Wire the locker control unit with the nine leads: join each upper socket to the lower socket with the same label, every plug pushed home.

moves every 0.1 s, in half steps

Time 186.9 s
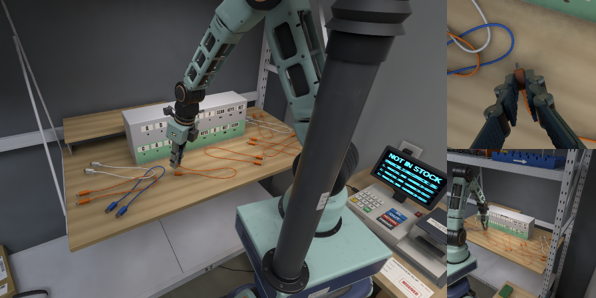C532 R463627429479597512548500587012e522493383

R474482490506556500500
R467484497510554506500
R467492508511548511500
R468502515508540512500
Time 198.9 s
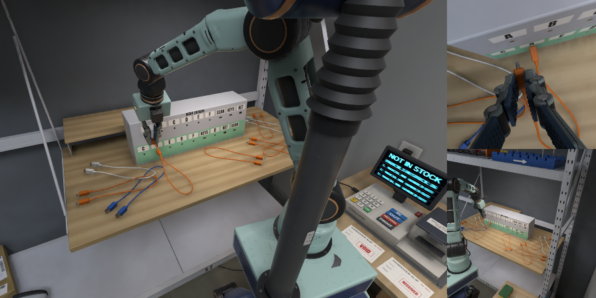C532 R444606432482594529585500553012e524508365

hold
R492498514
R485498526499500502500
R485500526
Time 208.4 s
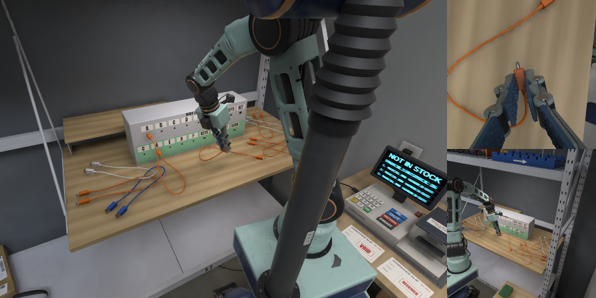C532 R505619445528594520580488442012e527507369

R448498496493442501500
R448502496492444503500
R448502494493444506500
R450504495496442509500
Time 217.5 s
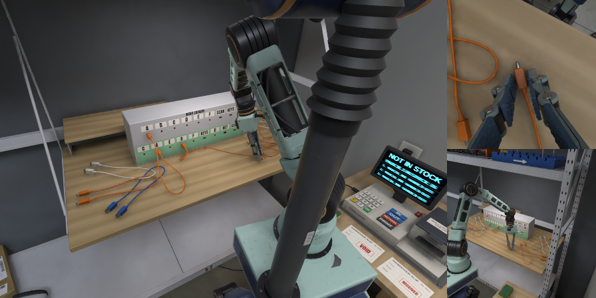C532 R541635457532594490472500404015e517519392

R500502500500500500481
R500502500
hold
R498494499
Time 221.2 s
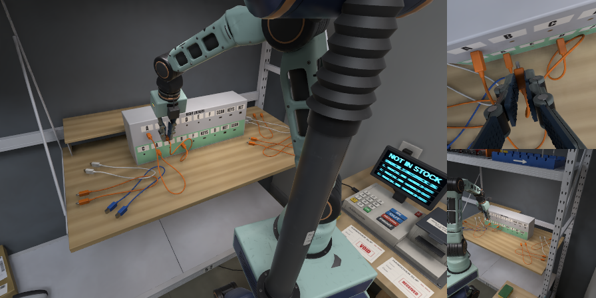C532 R455606439482594529585501552012e532506370

R487498527e478508506
R485500526
R489500517
R493500512
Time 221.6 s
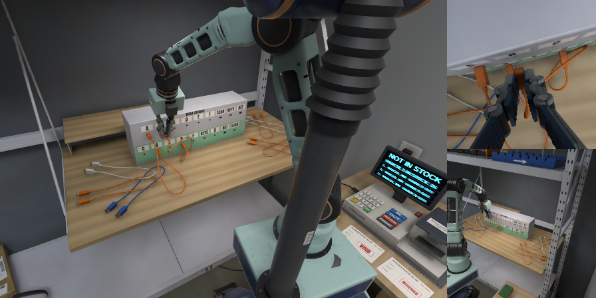C532 R453606444482594529585500553012e528507371

R493498512
R493500512
R493500512
R492500514
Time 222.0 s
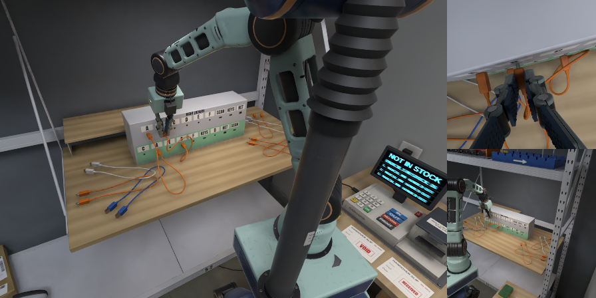C532 R451605446481594529585500553012e527508372

R491500516
R491502518
R488502519
hold
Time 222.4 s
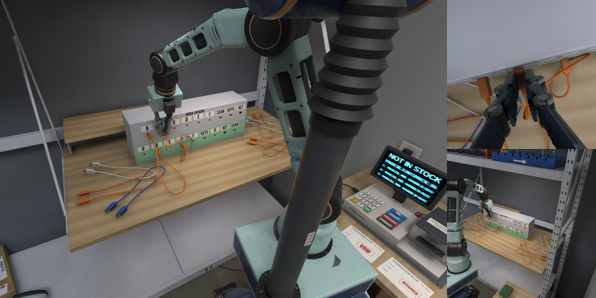C532 R451605447482594528585500553012e525509374

R492502514
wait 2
R498502506
R503502497
R504502495
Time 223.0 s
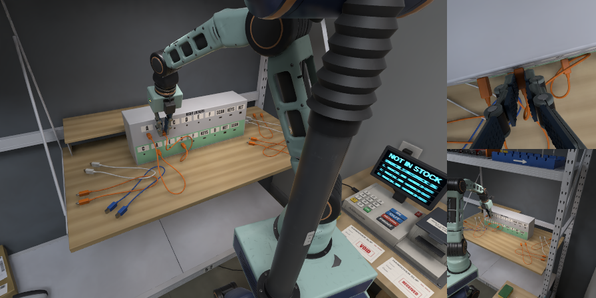C532 R451605447481594529585500553012e526508373

hold
hold
R503500497498500499518
hold
hold
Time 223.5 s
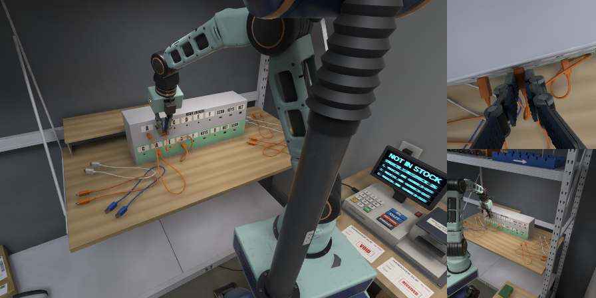C532 R451606447481594530585501553012e527508373

hold
hold
hold
hold
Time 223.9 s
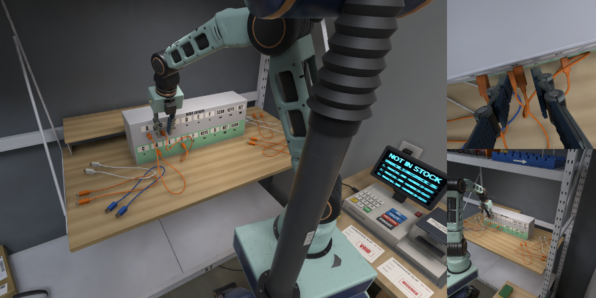C532 R451606447481594529585501553030e527508373

hold
R503492493
R507476483
R505462467502496501500
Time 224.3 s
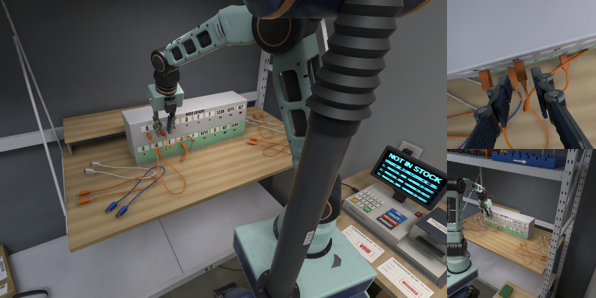C532 R452602444481594529585501553030e528507371

R497454449502492501500
R477460435504488501500
R452474427506482502500
R431492429505478504500
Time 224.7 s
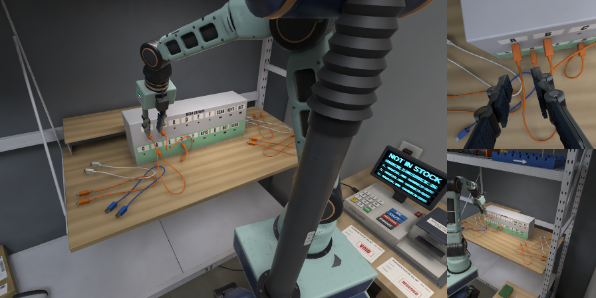C532 R445595430476592530578500563030e534505366

R418506435506480507500
R412518452508482507500
R403526468508482507500
R401532488508480507500
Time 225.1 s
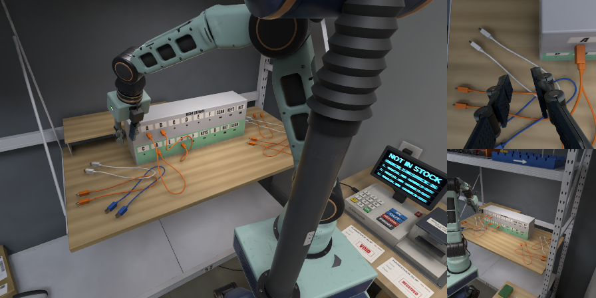C532 R427598421468590531570500571030e526507366

R405536507506476507500
R407538523504472506500
R415540535502468505500
R422540538501466503500
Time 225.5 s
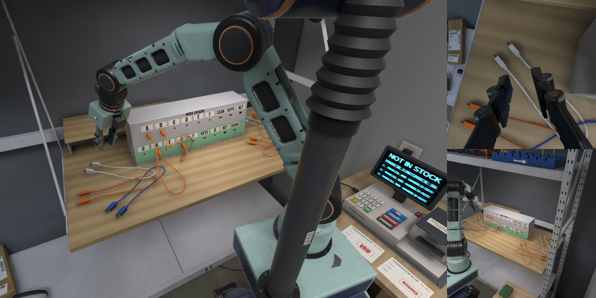C532 R407606425460588527554499584030e511516373

R430538539497466501500
R436540537497468501500
R443544535497474501500
R453544526497482501500
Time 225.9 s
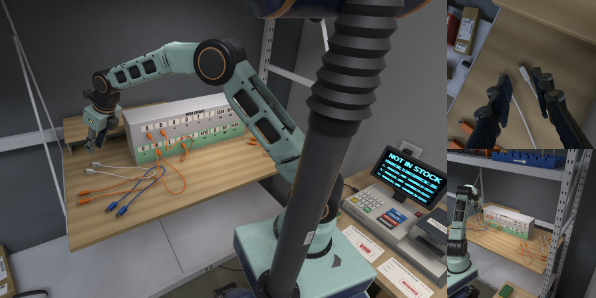C532 R392617433456588515532500595030e501528387

R471538519
R485524509
R496510505
hold
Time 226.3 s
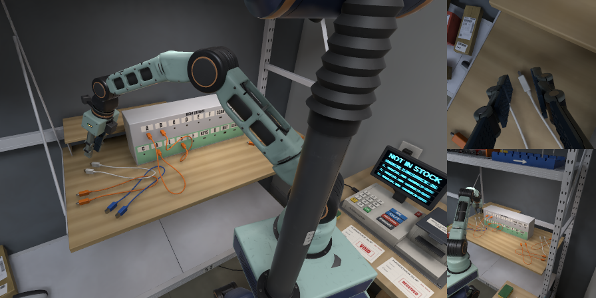C532 R389621435455588514530501595030e497534391

hold
R500500500
R500502500502502501500
R501506498502504505500
R501510496504510512500
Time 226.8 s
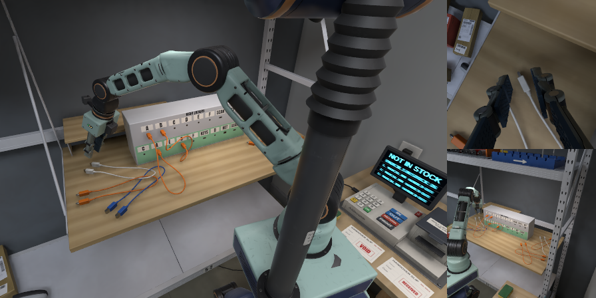C532 R389622435454587515532500595030e498533390

R504516495506514517500
R503524493508516518500
R503534493510518519500
R502538494507512516500
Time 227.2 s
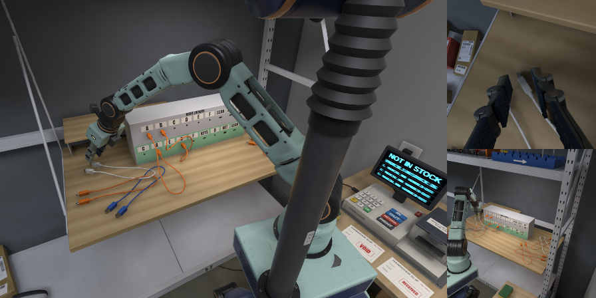C532 R390627434445579526543500590030e498529383

R501536496503506508500
R502532501
R500526500
R500516500500500500500
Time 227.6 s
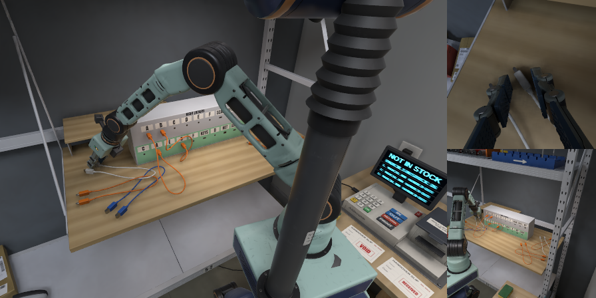C532 R390634434443577529545500589030e496531382

R500510500
R501506498
hold
hold
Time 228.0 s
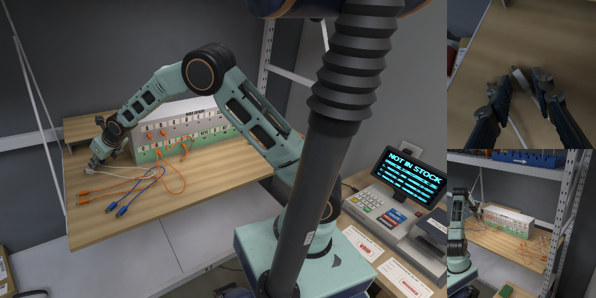C532 R390635434442576529545500589030e495531382

R500504500500500500470
hold
hold
hold
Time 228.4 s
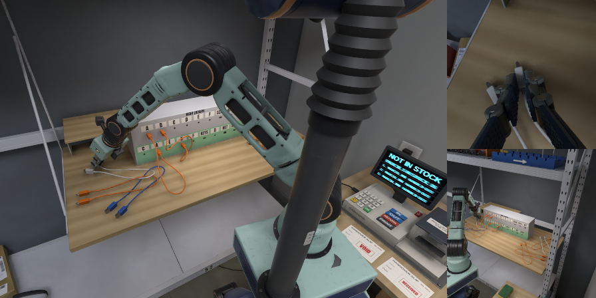C532 R390635434442576529545500589010e495531382

hold
hold
hold
hold
R504490495
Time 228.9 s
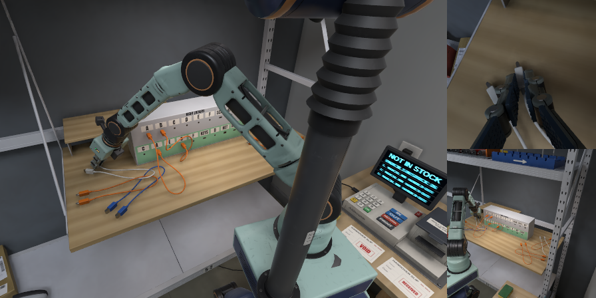C532 R390635434442576529545500589010e495531382

R513478490
R524466484500502500500
R536464476
R551460464498508499500
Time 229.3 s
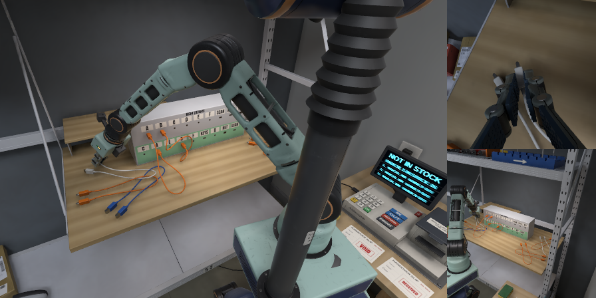C532 R395629430442576529546500589010e500525378

R565460455496512499500
R575462448494514500500
R577466447487514501500
R580468446476512506500
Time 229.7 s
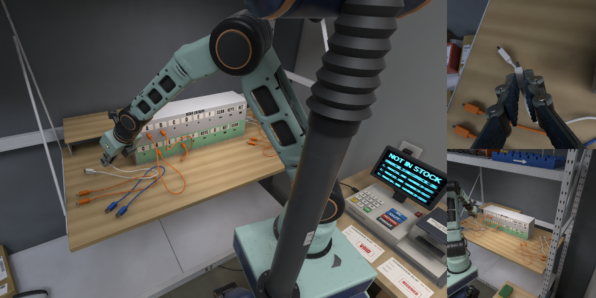C532 R410621419444577530554506584010e512514367

R580472446467510506500
R573476454465508507500e591466537
R564480463467504506500e581476535
R564484470467502506500e573482527
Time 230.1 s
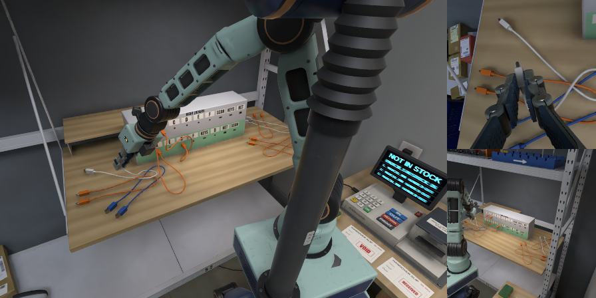C532 R426616409441579516558528576010e531506372

R571486479464502505500e568484514
R578486484461500506500e559488502
R581490496458500507500
R589494510455502505500
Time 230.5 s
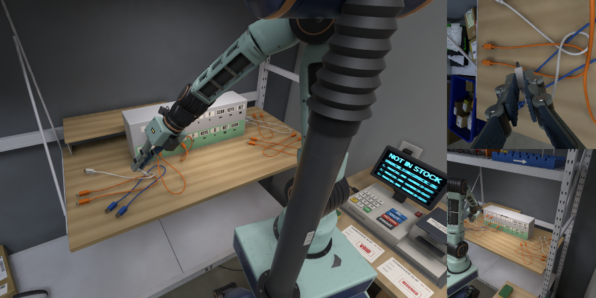C532 R440613405437578498557548567010e544503372

R593498527455504505500
R590504538457508506500
R585510551458512509500
R579514560461514510500
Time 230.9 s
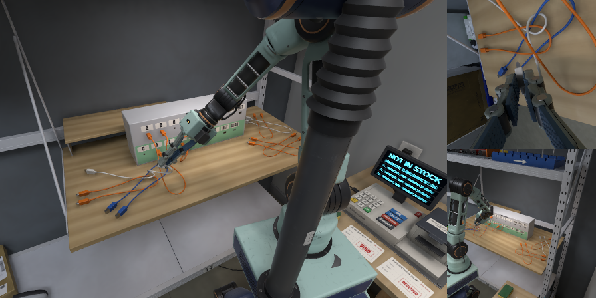C532 R462613412431569476557571542010e548504379

R576516569466516514500
R570518573471520519500
R566520578477526525500e536536592
R563522579483532532500e547542588
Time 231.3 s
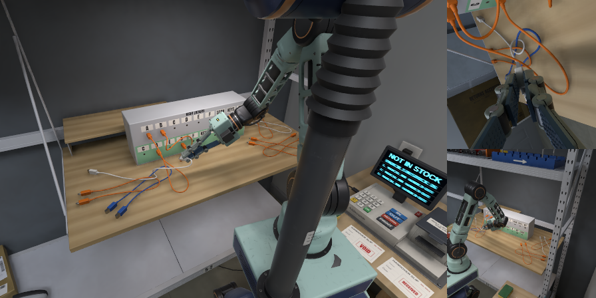C532 R478617428418552474549586516010e553510397

R561522578488536534500e551548583
R557522579491540537500
R555524583495540539500
R554526586500536539500
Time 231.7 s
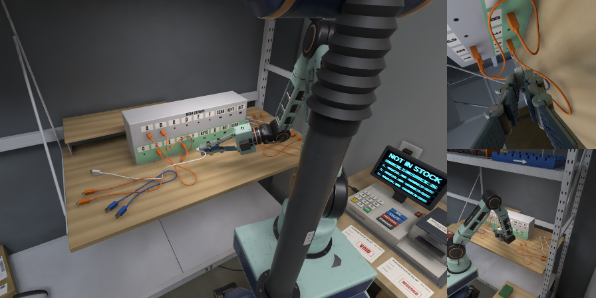C532 R491622445403525497525597500010e566523416

R542528584501530530500
R530528577501520520500
R514524557503510510500
R503522542500506504500
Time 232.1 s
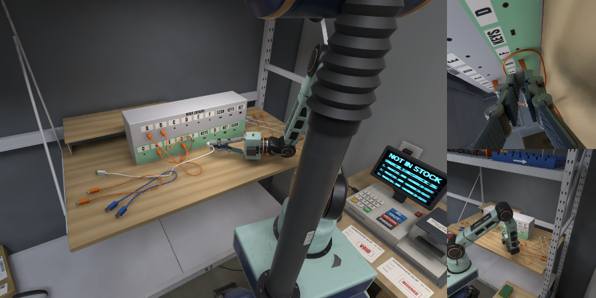C532 R498628460401508512508600499010e575538428

R497514525
R496506509
hold
hold
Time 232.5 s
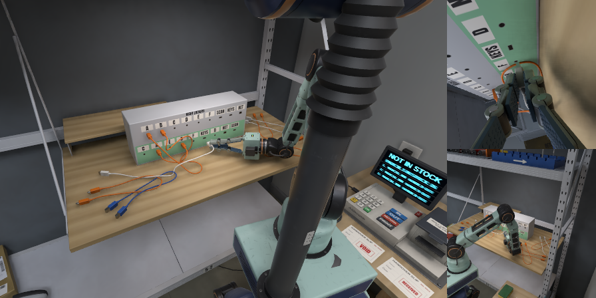C532 R497630464401508513508600498010e575541430

R499498502502500501500
R492496514
R485494526504500500500
R483496526
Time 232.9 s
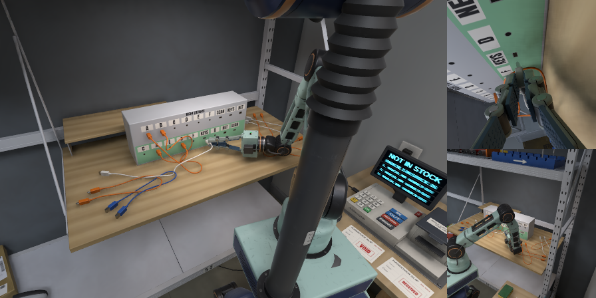C532 R495629467401508513508600501010e574541430

R488498519500502500500
R493500512
R494500510
R491500511
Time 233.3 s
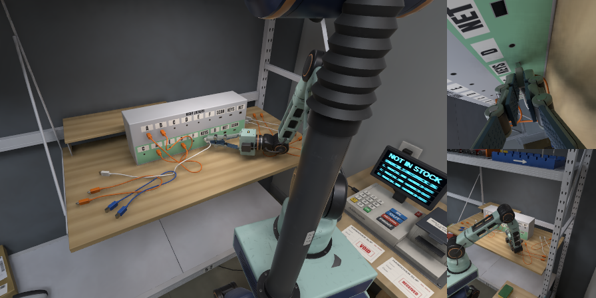C532 R494629470401508514508600500010e573542431

R490500513
R490500513
hold
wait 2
R490500513
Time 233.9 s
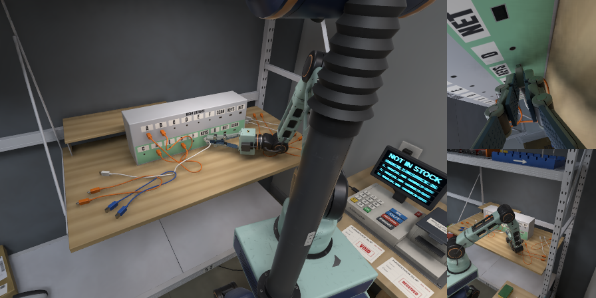C532 R494629471401507513507600500010e572542432

R489500517
R485500520
R485500522
R485498520
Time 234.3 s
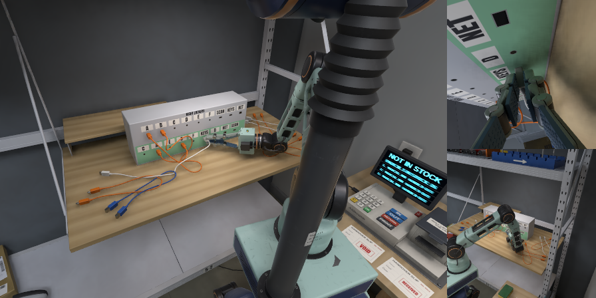C532 R493629472401507512507600500010e572543432

hold
hold
hold
R495500507
R501500496
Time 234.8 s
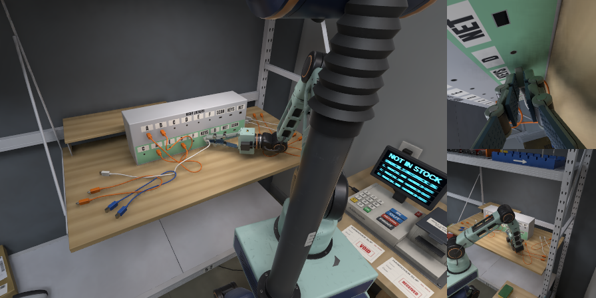C532 R493629472401507513507600500010e572542432

R502498494
hold
hold
R501498496502498501520
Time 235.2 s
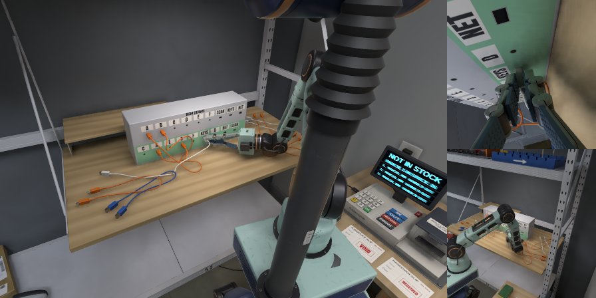C532 R493629471401508514508600500010e572542431

hold
hold
hold
hold
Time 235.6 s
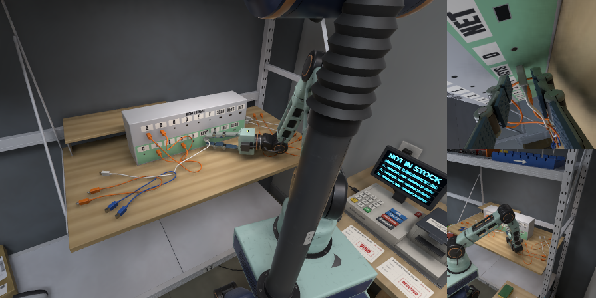C532 R493629471401507514507600501030e572542431

hold
R512500498
R529500497
R540484490
R540458482500498500500
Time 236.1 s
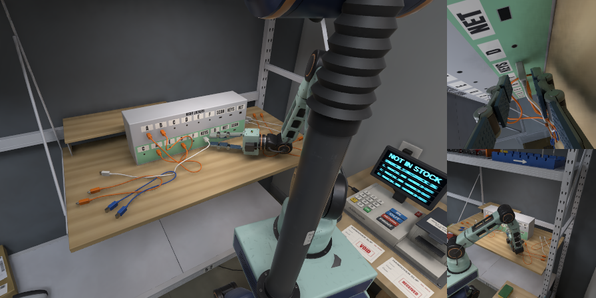C532 R499628470401507514507600500030e575540430

R525438465502492494500
R507430445507484488500
R492430428512474481500
R479436418518464477500
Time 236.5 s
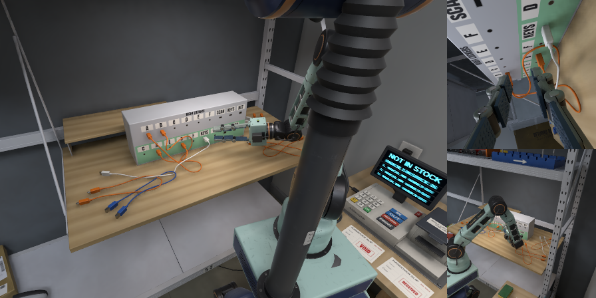C532 R501613459401516504516599507030e572524416

R468446418521458474500
R460452417526454474500
R449460417527454476500
R438472423528454479500
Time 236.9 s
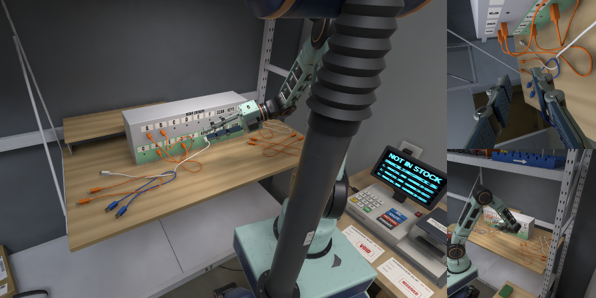C532 R492603441409536478529591531030e562511399

R427482430532454480500
R420490437533456481500
R415498444535456484500
R412504450537458489500
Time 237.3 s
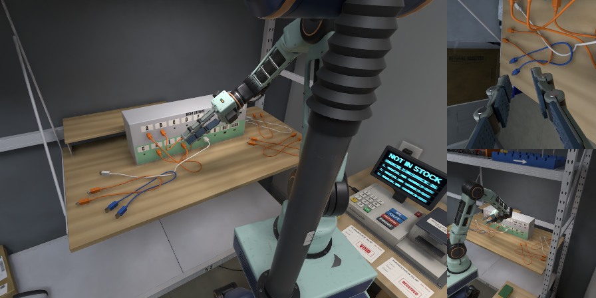C532 R475600427427556462526575561030e554507390

R408508455538458492500
R409512459538458492500
R406516465540460492500
R405520468540462497500
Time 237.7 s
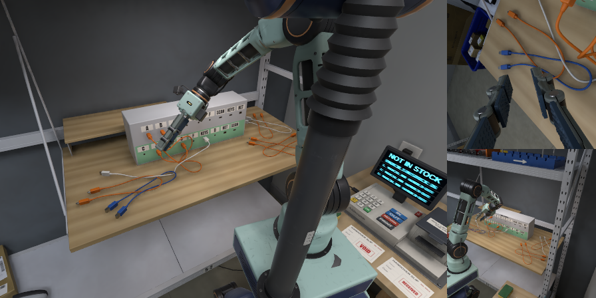C532 R455603419445573459507553585030e545508391

R405520468541462499500
R404522470540462501500
R403524472540462503500
R405526473538462507500
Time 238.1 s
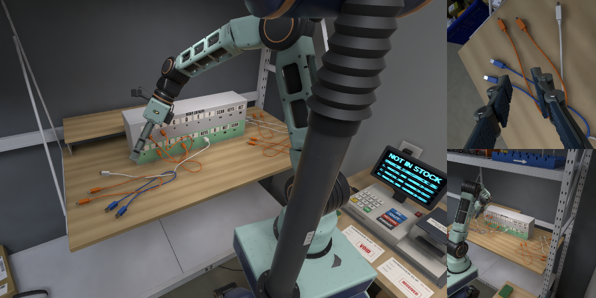C532 R434608413456584468480526595030e533512393

R405528473536464508500
R408530472531468508500
R412532473522474509500
R425534478513484505500
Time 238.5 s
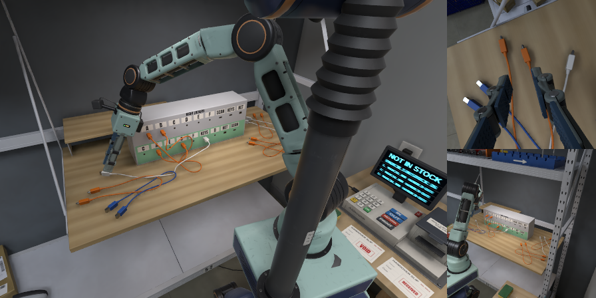C532 R416613407459588476458505591030e518519394

R443534486507492503500
R463532490
R483524495499500502500
R494510500
